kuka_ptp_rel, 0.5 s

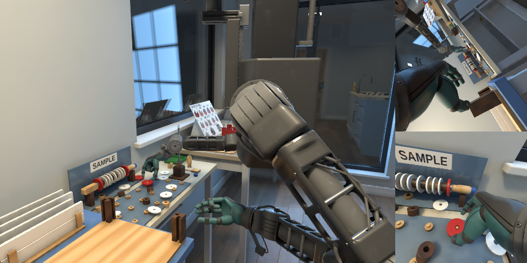R joints -11 44 2 102 36 -47 48, 517 -424 46, 21 36 -91, 87 -50 0, 39, tips 15 10 125, 15 84 126, 6 44 74, -10 40 66. L joints -44 35 -57 125 -126 -45 21, 188 42 129, 97 23 -2, -23 97 -1, 45, tips 15 -17 124, 24 -77 126, 7 -77 125, -10 -40 66. Torso joints 371. Base. Camera 90 781 557, 14 -97 -22, -99 -15 0

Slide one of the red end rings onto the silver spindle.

R: PTP_REL {A1 1.20, A2 -1.89, A3 -1.73, A4 -2.35, A5 -2.57, A6 1.45, A7 0.08}
R: GRIP(38.6)
L: PTP_REL {A1 0.02, A2 0.03, A3 0.05, A4 0.04, A5 0.04, A6 0.03, A7 0.00}
L: GRIP(45.2)
